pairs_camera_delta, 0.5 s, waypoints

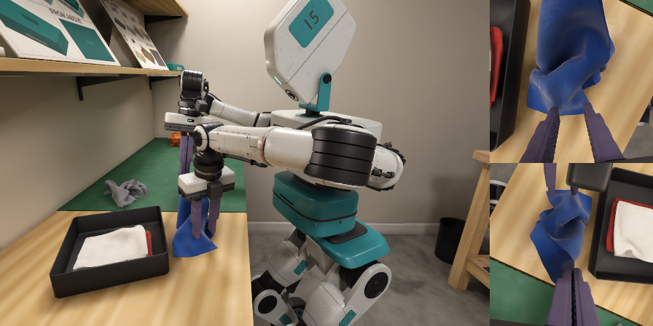R -178 26 793, -13 98 16, -92 -6 -39, 2. L -106 174 700, -12 90 43, 80 -17 58, 35. Base. Camera 443, 2 -95 -31

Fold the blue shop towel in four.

R: rotation rx=-0.1 ry=-0.1 rz=+0.4 grip=-1 | L: position x=+4 y=+19 z=+12 rotation rx=-2.3 ry=-2.0 rz=-2.0 grip=+4 | base forward=+0 left=+0 turn_left=+0.0
